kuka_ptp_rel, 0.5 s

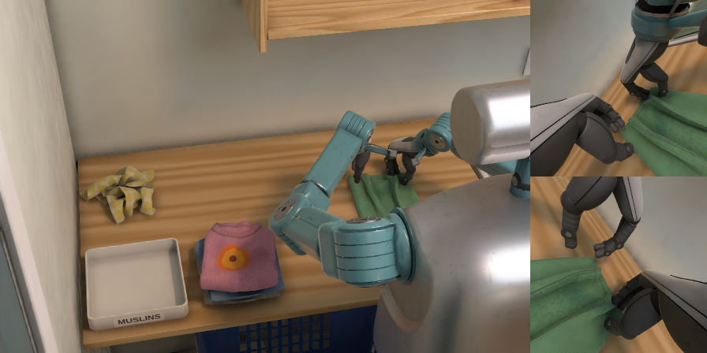R joints 58 10 -53 64 31 -61 22, 628 -58 17, 0 0 -100, 94 34 0, 24, tips 16 27 124, 21 66 125, 4 66 125. L joints 59 12 -50 74 32 -69 21, 614 55 61, -1 1 -100, -92 38 1, 31, tips 15 -24 124, 21 -70 125, 4 -70 125. Torso joints 329. Base. Camera -736 576 1234, 75 -16 -64, -20 -98 1

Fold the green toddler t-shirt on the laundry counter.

R: GRIP(24.6)
L: PTP_REL {A1 -0.25, A2 -4.33, A3 -0.83, A4 -11.21, A5 -1.58, A6 7.99, A7 -2.21}
L: GRIP(30.8)
